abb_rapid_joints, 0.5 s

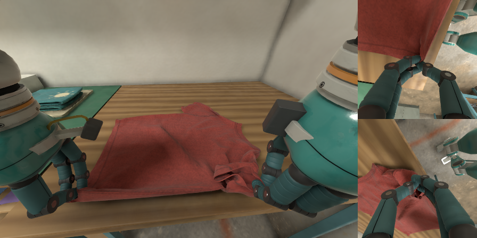R joints 82 58 -86 143 67 -84 -45, 274 -149 77, 12 -4 -99, -86 49 -13, 0, tips 0 -4 144, 12 -4 143, -12 4 147. L joints 79 61 -88 129 -107 73 -82, 316 164 37, -1 0 -100, -98 -18 0, 0, tips 0 6 143, 12 0 145, -12 3 143. Torso joints 482. Base. Head -6 34. Camera 196 -9 255, 82 -8 -57, -10 -100 0
T_ROB_R: MoveAbsJ [81.6,57.7,-86.2,143.4,66.8,-83.5,-45.0], vmax, fine, tool0;
T_ROB_R: g_MoveTo 0.0;
T_ROB_R: Set_thumb [0.0,-4.4,144.1];
T_ROB_R: Set_index [11.5,-4.2,143.5];
T_ROB_R: Set_middle [-11.5,4.0,146.8];
T_ROB_L: MoveAbsJ [78.6,60.7,-87.8,129.1,-106.9,73.4,-82.4], vmax, fine, tool0;
T_ROB_L: g_MoveTo 0.0;
T_ROB_L: Set_thumb [0.0,6.3,142.9];
T_ROB_L: Set_index [11.5,-0.1,145.0];
T_ROB_L: Set_middle [-11.5,2.9,143.4];
Set_torso [481.8];
Set_base [0.0,0.0,0.0];
Set_head [-5.7,34.4];

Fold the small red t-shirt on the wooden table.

T_ROB_R: MoveAbsJ [86.0,57.9,-81.9,141.1,77.2,-83.1,-49.6], vmax, fine, tool0;
T_ROB_R: Set_thumb [0.0,18.9,129.1];
T_ROB_R: Set_index [11.5,-17.5,134.5];
T_ROB_R: Set_middle [-11.5,-18.1,134.5];
T_ROB_L: MoveAbsJ [79.8,61.4,-86.9,128.4,-104.8,73.8,-83.9], vmax, fine, tool0;
T_ROB_L: Set_thumb [0.0,-14.5,129.9];
T_ROB_L: Set_index [11.5,17.3,134.6];
T_ROB_L: Set_middle [-11.5,16.5,135.4];
Set_base [0.1,-0.1,0.0];
